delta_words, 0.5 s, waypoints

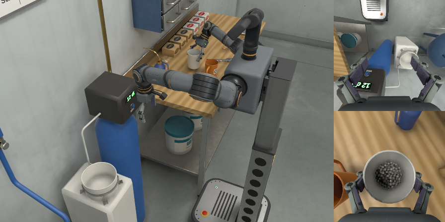R 168 1160 1982, -47 82 -32, -57 0 82, 91. L -96 958 1145, 6 100 7, -37 8 -92, 106. Camera 2135, -1 64 77, 100 1 0

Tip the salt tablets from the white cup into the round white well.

R left 91 up 68 near 134 ccw 4 close 14 L right 33 down 104 away 44 tipaway 20 ccw 22 tipright 22
